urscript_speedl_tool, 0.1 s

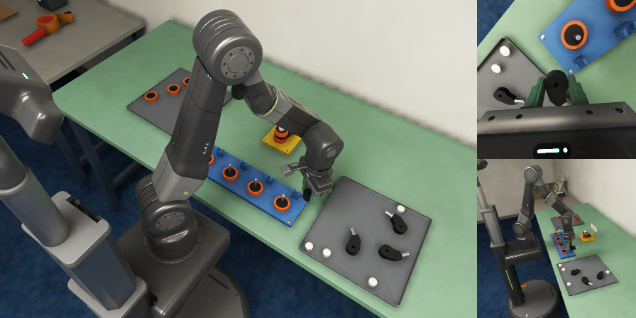R 216 878 582, 1 100 0, -34 0 94, 37. Base. Camera 982, 1 78 63, 100 -1 0

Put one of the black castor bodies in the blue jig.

speedl(in_tool([0.161, 0.089, -0.016, 0.01, 0.00, 0.22]), a=5)
rq_move(200)
set_base([0.000, 0.000, 0.00])
